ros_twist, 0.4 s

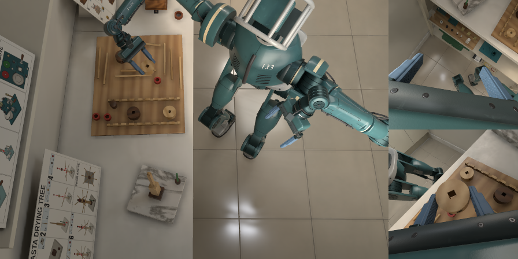R 322 -378 195, 3 77 -64, 100 -6 -2, 59. L 313 218 338, 46 -27 -85, -52 -85 -1, 110. Base. Camera 882 251 1614, -29 -20 -94, -58 81 1

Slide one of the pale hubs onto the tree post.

right_twist: {linear: {x: 0.186, y: 0.167, z: 0.131}, angular: {x: -0.02, y: -0.01, z: -0.70}}
right_gripper: {position: 0.049}
left_twist: {linear: {x: 0.000, y: 0.000, z: 0.000}, angular: {x: 0.00, y: 0.00, z: 0.00}}
left_gripper: {position: 0.110}
cmd_vel: {linear: {x: 0.000, y: 0.000}, angular: {z: 0.000}}
